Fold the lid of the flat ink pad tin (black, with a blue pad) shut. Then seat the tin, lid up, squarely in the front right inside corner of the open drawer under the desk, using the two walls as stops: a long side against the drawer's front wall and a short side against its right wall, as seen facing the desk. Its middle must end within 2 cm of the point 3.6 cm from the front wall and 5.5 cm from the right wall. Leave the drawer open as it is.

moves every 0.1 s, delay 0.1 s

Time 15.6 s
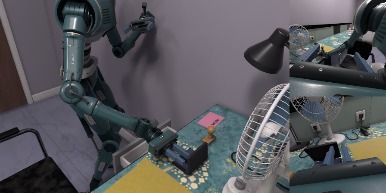C530 R537637383569506427427500431032e433599431 L492559515473506404406520528110e462610595

R492494509501500502540
R491484511504500504540
R494476509508500507540
R504479500512500512533
R514487490514500515500
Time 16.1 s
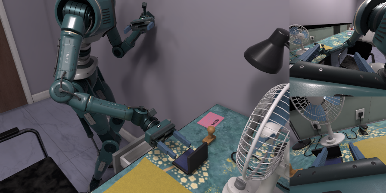C530 R534629387567522429427500432077e425594426 L492559515473506404406521528110e462610595

R520498483514500515500
R519508482513500513500
R511512489511500510500
R500514499509500508500
R488515511509500509500
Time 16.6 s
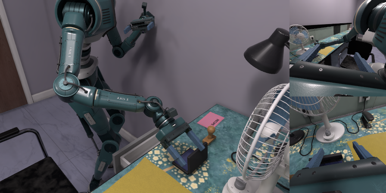C530 R541631380559551437427500431092e435586417 L492559515473506404406520528110e462610595

R480517520511500511500
R480522519512500513500
R484526515513500513500
R491523509510500510500
R496517504506500506500
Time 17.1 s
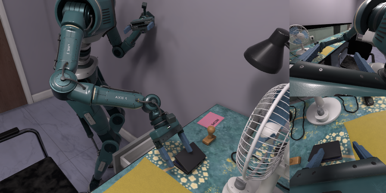C530 R532643389546574451428499431092e435582414 L492559515473506404406520528110e462610595

R498511502503500503500
R499506501
R500503500
R500501500501501500500
R500498500502504500500
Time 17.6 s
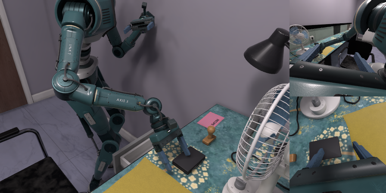C530 R532646389544576453427500431092e436582414 L492559515473506404406521528110e462610595

R501493500503508500500
R503492502507513500500
R505494505513517500500
R506497506517520499500
R507499507518520499500
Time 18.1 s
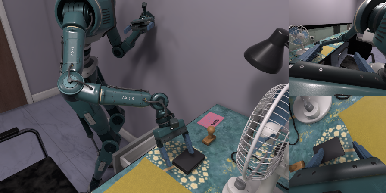C530 R534643391533584458412511454092e441585417 L492559515473506404406520528110e462610595

R508501508519520499500
R508500508520521499500
R508500509520521500500
R509500509520520500500e521506512
R510499509520521499500e521505512
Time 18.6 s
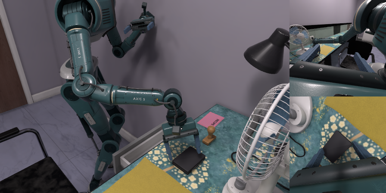C530 R539643396523596481403522498092e453589422 L492559515473506404406520528110e462611595

R509499509519521499500e519502510
R509499508519520499500
R510499509519520499500
R511498509520521499500
R511498508519520499500
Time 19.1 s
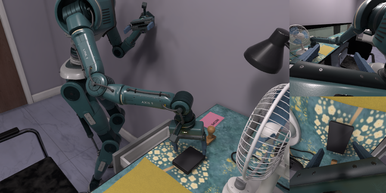C530 R544643400523597509412517543092e463588427 L492559515473506404406520528110e462610595

R510498508519520499500
R510498508518519499500
R509498507515516499500
R506499505510511500500
R503499502505505500500
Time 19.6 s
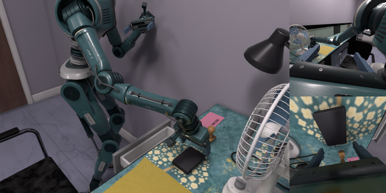C530 R549642404531591529430501572092e469587429 L492559515473506404406520528110e462610595

hold
hold
R499507498500501500500
R499515497
R500518498500501500500
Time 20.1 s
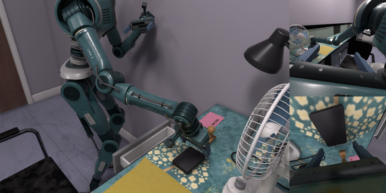C530 R549645404532590530432500573092e470587429 L492559515473506404406520528110e462610595

R500518498500501499500
R500514499
R500509500
R500504500
hold
